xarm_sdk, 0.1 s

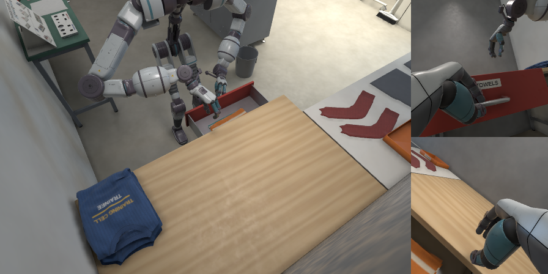R 560 -93 914, 30 8 -95, 91 27 31, 40, tips 21 28 153, 30 88 155, 6 88 155. L 317 106 691, 63 -57 -53, -65 -1 -76, 4, tips 22 -46 153, 29 -71 154, 6 -70 154. Base. Camera 1301 -560 1971, -49 28 -83, 50 87 0
right.set_servo_cartesian([560.2, -93.2, 914.5, 162.1, 0.2, 106.5])
right.set_gripper_position(287)
right.move_thumb(21.2, 27.7, 153.4)
right.move_index(29.5, 88.1, 154.5)
right.move_middle(6.0, 88.4, 154.9)
left.set_servo_cartesian([317.1, 105.9, 690.9, -124.6, -22.0, -117.2])
left.set_gripper_position(27)
left.move_thumb(21.9, -46.3, 152.6)
left.move_index(29.4, -71.3, 154.5)
left.move_middle(6.3, -69.8, 154.0)
base.move(0.0, 0.0, 0.0)

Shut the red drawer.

right.set_servo_cartesian([560.4, -93.3, 914.4, 162.1, 0.2, 106.5])
right.set_gripper_position(285)
right.move_thumb(21.2, 27.1, 153.6)
right.move_index(29.5, 88.2, 154.6)
right.move_middle(6.1, 88.3, 155.0)
left.set_servo_cartesian([335.7, 106.3, 690.8, -124.7, -21.8, -117.1])
left.set_gripper_position(0)
left.move_thumb(24.8, -72.4, 142.0)
left.move_index(28.9, -53.3, 147.5)
left.move_middle(6.7, -61.4, 149.7)
base.move(-0.1, 0.0, 0.0)
